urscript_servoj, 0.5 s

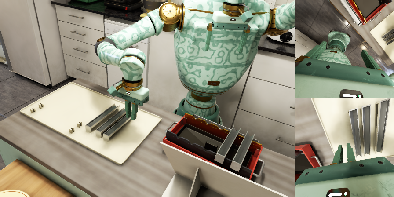R joints 51 61 -36 107 116 -129 -70, 467 -382 82, 4 -2 -100, -51 -86 0, 13. L joints 134 3 -90 98 -90 106 -119, 344 -59 307, 0 0 -100, 0 -100 0, 110. Torso joints 279. Base. Camera 1143 -341 617, -83 2 -56, -1 100 4
servoj([0.8867, 1.0705, -0.6241, 1.8721, 2.0219, -2.2546, -1.2264]) # right
rq_move(224) # right
servoj([2.3325, 0.0594, -1.5625, 1.7187, -1.5684, 1.8508, -2.0770]) # left
rq_move(0) # left
set_torso([0.279])
set_base([0.000, 0.000, 0.0000])

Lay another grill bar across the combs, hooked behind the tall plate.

servoj([0.7585, 1.1436, -0.5374, 1.8598, 1.9585, -2.1446, -1.3860]) # right
servoj([2.3333, 0.0588, -1.5626, 1.7184, -1.5683, 1.8516, -2.0770]) # left
set_base([0.000, 0.000, -0.0001])
